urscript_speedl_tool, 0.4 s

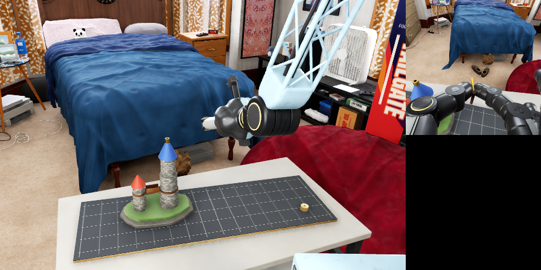R 49 381 842, -33 43 84, 92 -3 38, 0, tips 0 -12 175, 30 99 175, 0 8 178, -30 95 176. Camera 706, 1 45 89, 100 -2 0

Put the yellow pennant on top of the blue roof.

speedl(in_tool([0.028, -0.080, 0.029, 0.68, -0.01, -0.32]), a=5)
rq_move(255)
set_thumb([0.000, 0.000, 0.000])
set_index([0.000, 0.000, 0.000])
set_middle([0.000, 0.000, 0.000])
set_ring([0.000, 0.000, 0.000])
